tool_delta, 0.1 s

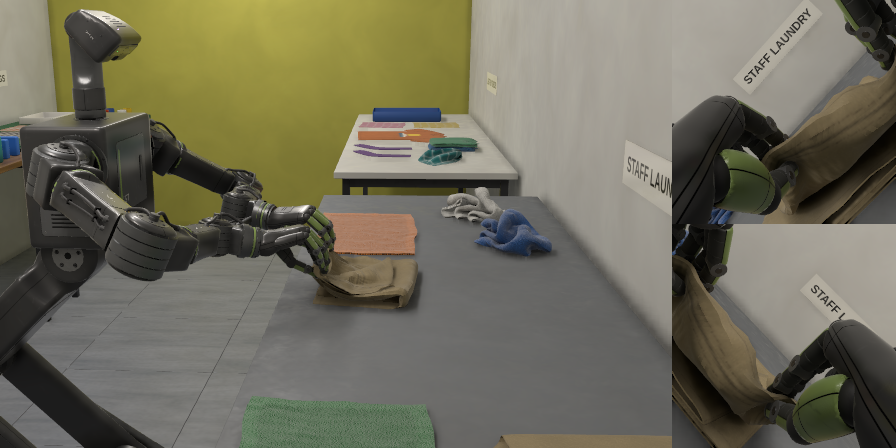R -38 464 1524, 65 76 9, 70 -64 30, 1, tips 15 35 124, 20 51 126, 6 53 127, -12 48 122, -28 48 109. L -29 465 1668, 68 73 -10, -66 66 36, 0, tips 18 -49 120, 22 -63 126, 4 -56 124, -12 -53 122, -28 -55 109. Base. Camera 539, 0 24 97, 100 1 0

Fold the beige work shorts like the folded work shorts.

R507482506494498499499t504534484i499480491m499489493r500499500l500500500 L505519504507498500500t500483491i498521492m500506497r500500500l500500500 B500500500
